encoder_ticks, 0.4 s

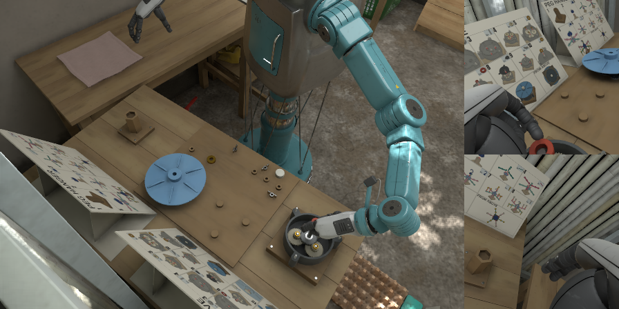R joints 123 44 -110 124 68 -72 84, 475 -159 311, 0 0 -100, 100 0 0, 96, tips 15 -12 123, 21 106 124, 4 106 125. L joints -11 67 31 59 110 -81 -41, 337 607 160, -4 -49 -87, -100 9 0, 11, tips 17 -28 107, 18 -64 108, 6 -45 64. Torso joints 333. Camera 709 821 973, -28 -51 -81, -88 48 1
3451,2551,795,3457,2825,1227,3008,96,15,-12,123,21,106,124,4,106,125,1920,2806,2401,2714,3304,1126,1583,11,17,-28,107,18,-64,108,6,-45,64,333

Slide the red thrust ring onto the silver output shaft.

3451,2551,795,3457,2825,1227,3008,96,15,-12,123,21,106,124,4,106,125,1994,2776,2320,2650,3289,1142,1523,0,17,-32,105,18,-58,105,6,-45,63,333
